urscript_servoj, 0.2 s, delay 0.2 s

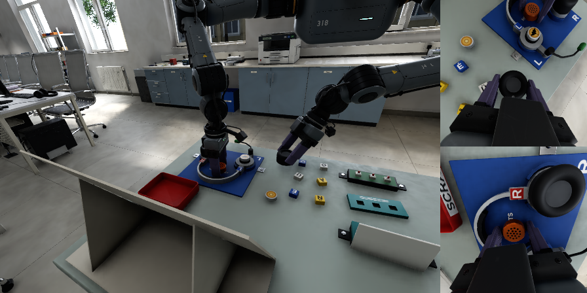R joints 85 53 -121 88 -55 -2 -141, 466 -387 20, 0 0 -100, -100 7 0, 56. L joints 53 10 -86 89 -44 -33 72, 410 -170 51, 20 -54 -82, -94 -35 0, 58. Torso joints 483. Base. Camera 992 -205 412, -83 -27 -49, -26 96 -8
servoj([1.4834, 0.9247, -2.1094, 1.5330, -0.9620, -0.0306, -2.4578]) # right
rq_move(104) # right
servoj([0.9245, 0.1681, -1.5018, 1.5545, -0.7595, -0.5753, 1.2641]) # left
rq_move(99) # left
set_torso([0.483])
set_base([0.000, 0.000, 0.0000])

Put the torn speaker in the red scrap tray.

servoj([1.5457, 0.9534, -2.1106, 1.5887, -1.0117, -0.0236, -2.4385]) # right
servoj([0.9261, 0.1685, -1.4998, 1.5571, -0.7635, -0.5762, 1.2672]) # left
rq_move(125) # left
set_torso([0.481])
set_base([0.000, 0.000, 0.0006])
